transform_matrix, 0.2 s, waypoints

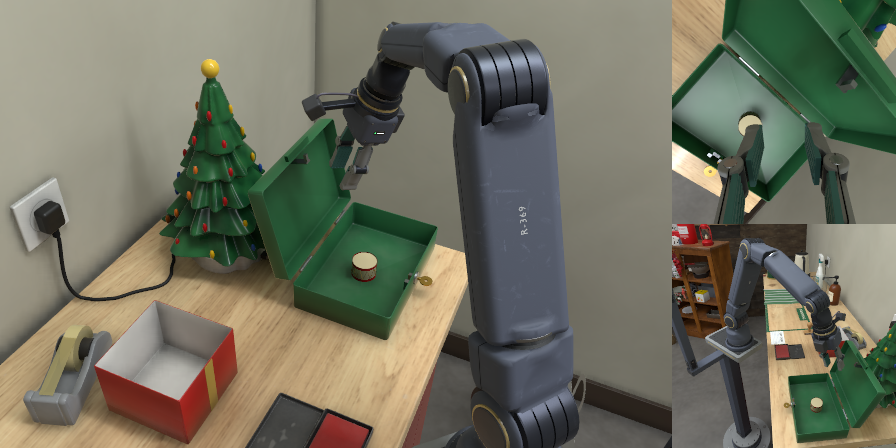R 580 8 1123, 22 22 -95, 97 0 23, 36. Camera -155 320 1659, 72 -30 -63, -35 -93 3
matrix: -0.052 0.974 0.222 0.580 0.976 0.002 0.220 0.008 0.214 0.228 -0.950 1.123; gripper: 0.036

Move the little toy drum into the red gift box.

matrix: 0.200 0.939 0.279 0.557 0.933 -0.269 0.237 -0.008 0.298 0.213 -0.931 1.089; gripper: 0.060
